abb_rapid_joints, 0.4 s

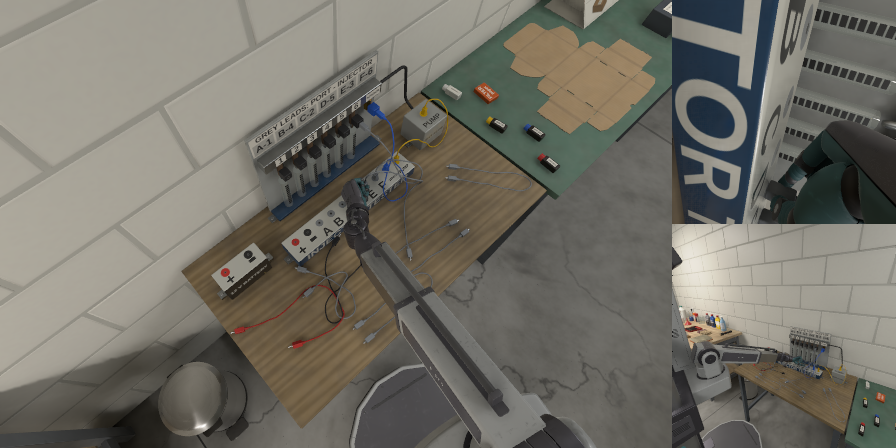R joints 3 66 161 -92 -28 32, 796 -160 841, 28 -85 -44, 96 29 3, 0, tips 14 47 120, 15 69 123, 6 33 71, -8 29 64, -17 31 57. Torso joints 696. Base. Camera 269 228 1949, 38 -20 -90, -50 -87 -2
MoveAbsJ [2.8,66.4,161.1,-92.4,-27.6,31.7], vmax, fine, tool0;
g_MoveTo 0.0;
Set_thumb [14.0,46.9,120.2];
Set_index [14.8,68.9,122.9];
Set_middle [6.4,33.2,70.9];
Set_ring [-7.7,28.8,64.2];
Set_little [-16.9,30.8,56.7];
Set_torso [695.9];
Set_base [0.0,0.0,0.0];

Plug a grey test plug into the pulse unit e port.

MoveAbsJ [2.6,67.0,163.6,-90.3,-27.9,29.4], vmax, fine, tool0;
Set_thumb [13.9,45.8,120.1];
Set_index [14.8,69.9,122.9];
Set_middle [6.5,33.7,70.4];
Set_ring [-8.2,28.8,64.7];
Set_little [-16.3,30.8,57.3];
